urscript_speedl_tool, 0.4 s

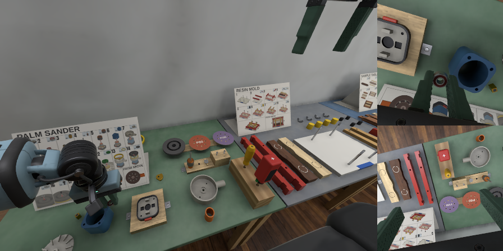R 282 32 327, 0 100 0, -96 0 -28, 110. L -254 456 200, 0 100 -1, -95 -1 -32, 20. Base. Head -16 36. Camera 565, 0 59 80, 100 0 0

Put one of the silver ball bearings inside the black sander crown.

speedl(in_tool([0.000, 0.000, 0.000, 0.00, 0.00, 0.00]), a=5) # right
rq_move(0) # right
speedl(in_tool([0.032, -0.215, 0.058, 0.01, -0.01, 0.11]), a=5) # left
rq_move(255) # left
set_base([0.000, 0.000, 0.000])
set_head([0.00, 0.00])
